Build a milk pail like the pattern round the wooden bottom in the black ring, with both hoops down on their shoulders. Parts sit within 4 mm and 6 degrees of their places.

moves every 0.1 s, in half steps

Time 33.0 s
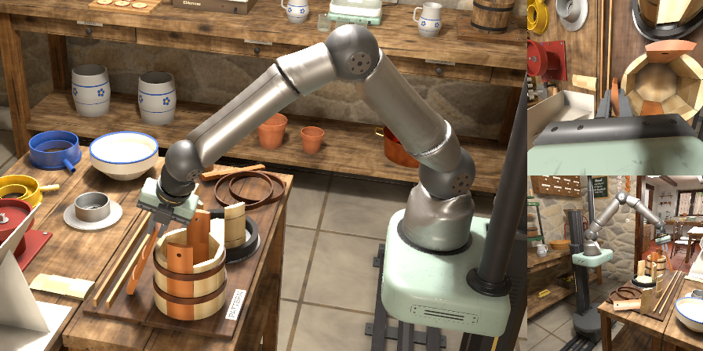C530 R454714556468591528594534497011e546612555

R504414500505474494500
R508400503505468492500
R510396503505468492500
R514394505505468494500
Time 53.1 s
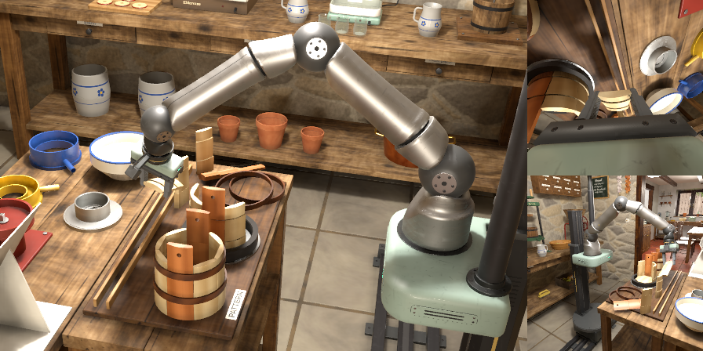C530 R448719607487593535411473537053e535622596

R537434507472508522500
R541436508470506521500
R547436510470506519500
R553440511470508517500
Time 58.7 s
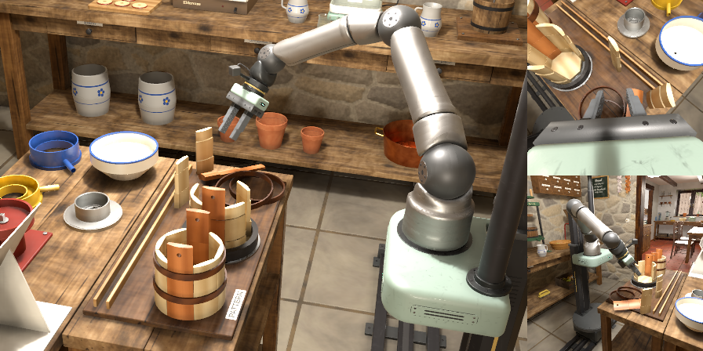C530 R484716672453580462438501579040e586631653

R459502595505498494500
R459504593506498497500
R461508581506498497500
R464512567504498496500
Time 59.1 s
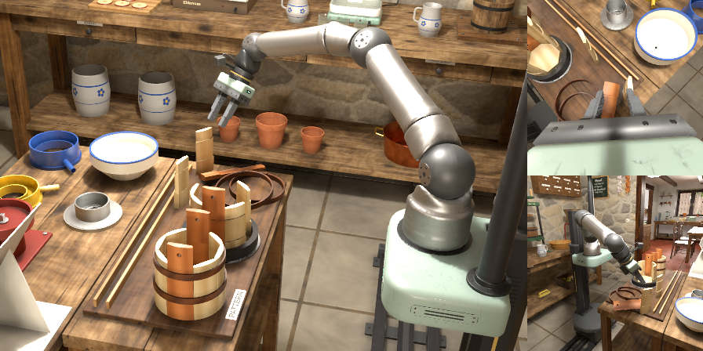C530 R476717691457583464436500577040e572646657

R470516543
R478518524502500498500
R489510513
hold
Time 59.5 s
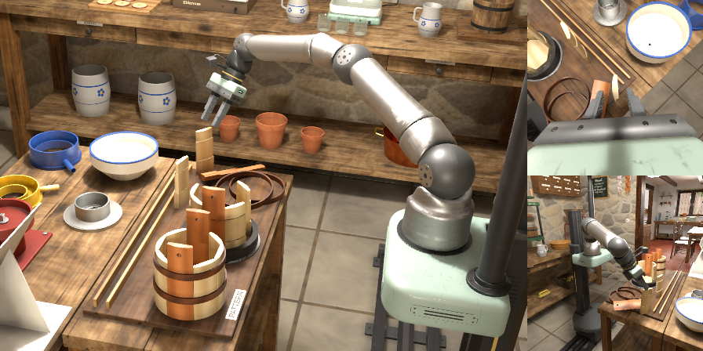C530 R472720696458584465436501577040e562657656

R500500500
hold
R498502500
R494510495
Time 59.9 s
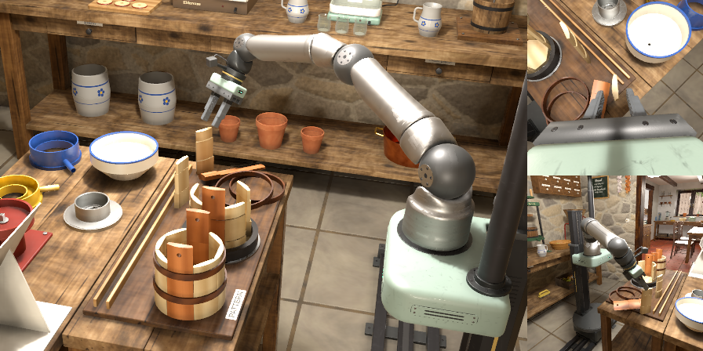C530 R472720696458584465436500577040e563657656

R489522491500502500500
R485530487
R485534487
R485530489
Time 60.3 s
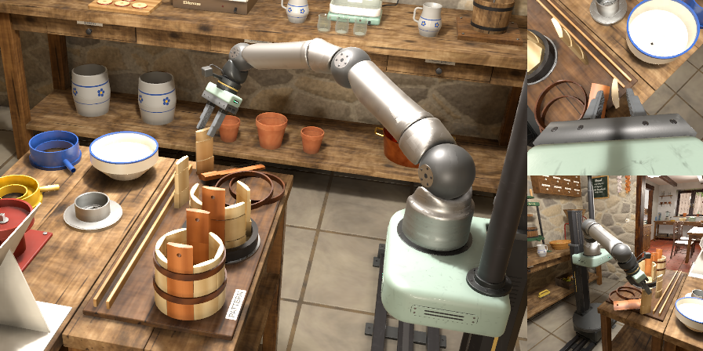C530 R468727693458584465437500577040e561659656

R489524491502500500460
R494514495
R498504498
hold
hold
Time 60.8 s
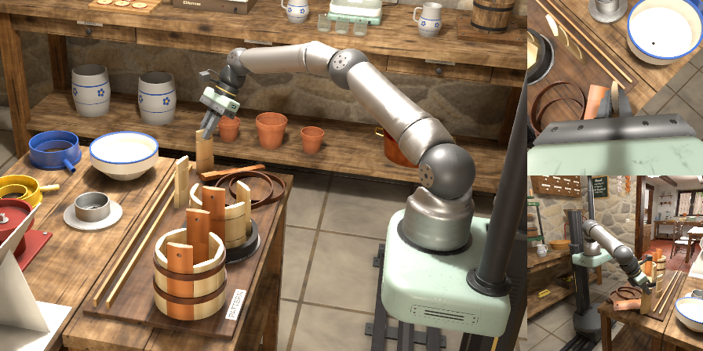C530 R467729692458584466437500577011e560660656

R498486500
R498470500
R502462498
R507466495504500500500
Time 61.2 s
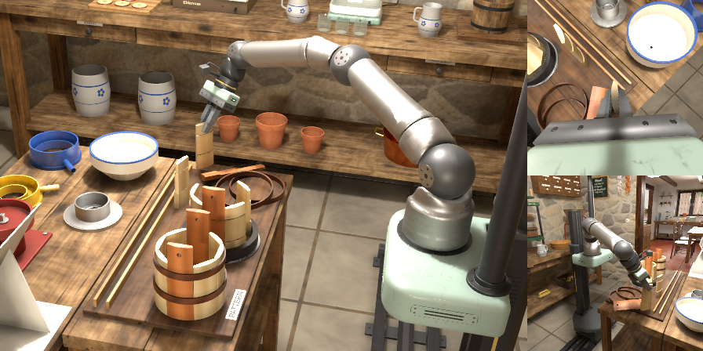C530 R467723692458584466437499577011e561657655

R514468483510498501500
R525466468518496502500
R539464449524494500500
R550462434526492500500
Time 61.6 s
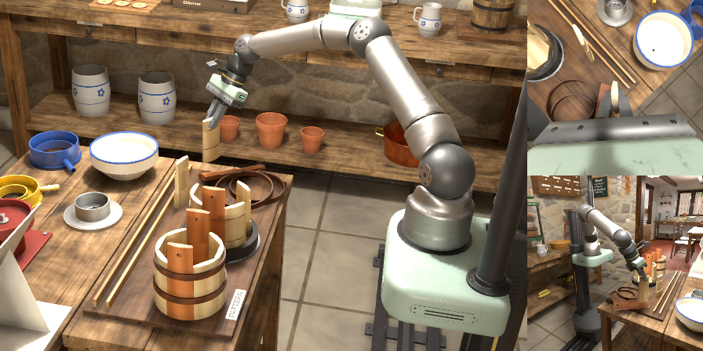C530 R474716683458588478434487574011e570639652

R555464425524490498500
R555468421520488496500
R554468417516486495500
R554466417512486495500
